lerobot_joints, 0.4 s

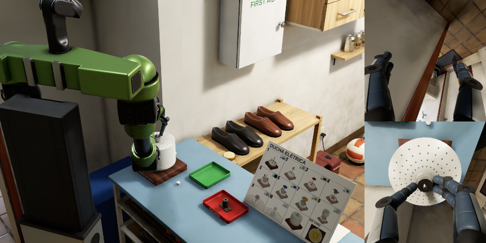R joints -23 24 90 -27 -84 -140, 619 -43 1064, -2 0 -100, -93 37 1, 31, tips 0 -25 144, 12 24 146, -12 23 146. L joints 41 36 77 -30 -114 -46, 531 686 1112, 33 34 -88, -94 6 -33, 126, tips 0 75 145, 12 -74 147, -12 -74 147. Torso joints 772. Base. Camera -994 -765 2129, 82 30 -49, 34 -94 -2
{"right_j1.pos": -23.1, "right_j2.pos": 23.9, "right_j3.pos": 90.0, "right_j4.pos": -26.8, "right_j5.pos": -84.5, "right_j6.pos": -139.6, "right_grip.pos": 24, "right_thumb_x.pos": 0.0, "right_thumb_y.pos": -24.5, "right_thumb_z.pos": 144.4, "right_index_x.pos": 11.5, "right_index_y.pos": 23.7, "right_index_z.pos": 146.2, "right_middle_x.pos": -11.5, "right_middle_y.pos": 22.9, "right_middle_z.pos": 145.9, "left_j1.pos": 41.0, "left_j2.pos": 36.4, "left_j3.pos": 76.7, "left_j4.pos": -30.0, "left_j5.pos": -113.9, "left_j6.pos": -46.1, "left_grip.pos": 100, "left_thumb_x.pos": 0.0, "left_thumb_y.pos": 75.2, "left_thumb_z.pos": 145.4, "left_index_x.pos": 11.5, "left_index_y.pos": -74.1, "left_index_z.pos": 146.5, "left_middle_x.pos": -11.5, "left_middle_y.pos": -74.1, "left_middle_z.pos": 146.5, "t1.pos": 771.5, "forward.pos": 0.0, "left.pos": 0.0, "turn_left.pos": 0.0}

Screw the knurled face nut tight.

{"right_j1.pos": -21.2, "right_j2.pos": 21.6, "right_j3.pos": 93.4, "right_j4.pos": -16.4, "right_j5.pos": -77.7, "right_j6.pos": -156.5, "right_grip.pos": 17, "right_thumb_x.pos": 0.0, "right_thumb_y.pos": -20.5, "right_thumb_z.pos": 145.3, "right_index_x.pos": 11.5, "right_index_y.pos": 18.6, "right_index_z.pos": 146.2, "right_middle_x.pos": -11.5, "right_middle_y.pos": 18.9, "right_middle_z.pos": 145.9, "left_j1.pos": 41.0, "left_j2.pos": 36.5, "left_j3.pos": 76.6, "left_j4.pos": -30.0, "left_j5.pos": -113.9, "left_j6.pos": -46.0, "left_grip.pos": 100, "left_thumb_x.pos": 0.0, "left_thumb_y.pos": 75.2, "left_thumb_z.pos": 145.4, "left_index_x.pos": 11.5, "left_index_y.pos": -74.1, "left_index_z.pos": 146.5, "left_middle_x.pos": -11.5, "left_middle_y.pos": -74.1, "left_middle_z.pos": 146.5, "t1.pos": 771.5, "forward.pos": 0.0, "left.pos": 0.0, "turn_left.pos": 0.0}
